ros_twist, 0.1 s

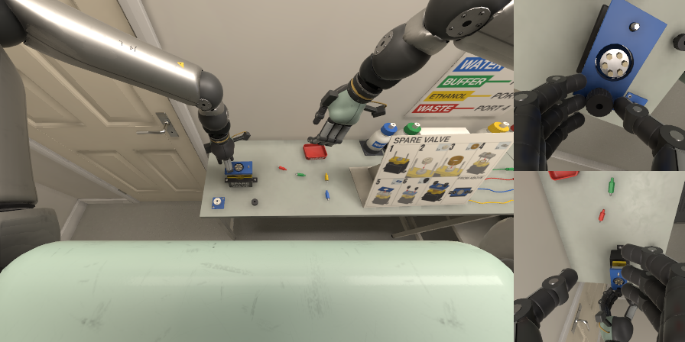R 467 -177 314, 20 24 -95, -98 3 -19, 44, tips 0 -32 145, 23 30 146, 0 30 146, -23 30 146. L 461 110 138, -1 0 -100, -94 -35 0, 27, tips 0 24 145, 23 -22 147, 0 -21 147, -23 -22 146. Base. Head 0 60. Camera 122 -1 680, 50 0 -87, 0 -100 0

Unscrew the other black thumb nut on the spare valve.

right_twist: {linear: {x: 0.000, y: 0.000, z: 0.000}, angular: {x: 0.00, y: 0.00, z: 0.00}}
right_gripper: {position: 0.045}
right_thumb: {thumb_x: 0.000, thumb_y: 0.000, thumb_z: 0.000}
right_index: {index_x: 0.000, index_y: 0.000, index_z: 0.000}
right_middle: {middle_x: 0.000, middle_y: 0.000, middle_z: 0.000}
right_ring: {ring_x: 0.000, ring_y: 0.000, ring_z: 0.000}
left_twist: {linear: {x: 0.001, y: -0.006, z: 0.003}, angular: {x: -0.02, y: 0.00, z: -0.08}}
left_gripper: {position: 0.019}
left_thumb: {thumb_x: 0.000, thumb_y: -0.013, thumb_z: 0.000}
left_index: {index_x: 0.000, index_y: 0.012, index_z: 0.000}
left_middle: {middle_x: 0.000, middle_y: 0.000, middle_z: 0.000}
left_ring: {ring_x: 0.000, ring_y: 0.014, ring_z: 0.000}
cmd_vel: {linear: {x: 0.000, y: 0.000}, angular: {z: 0.00}}
head: {pan: 0.00, tilt: 0.00}
